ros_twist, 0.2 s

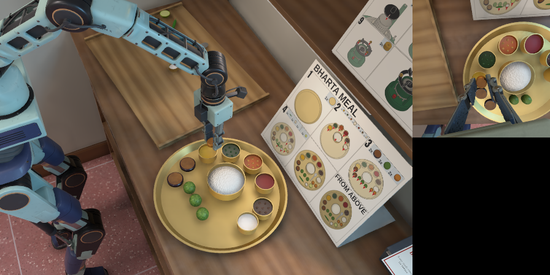R 529 -278 97, 1 2 -100, 22 -98 -2, 28. Base. Camera 181 -1020 1151, 25 56 -79, 91 -41 -1

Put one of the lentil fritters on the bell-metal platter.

twist: {linear: {x: -0.060, y: -0.213, z: 0.009}, angular: {x: -0.04, y: -0.01, z: 0.68}}
gripper: {position: 0.027}
cmd_vel: {linear: {x: 0.000, y: 0.000}, angular: {z: 0.00}}
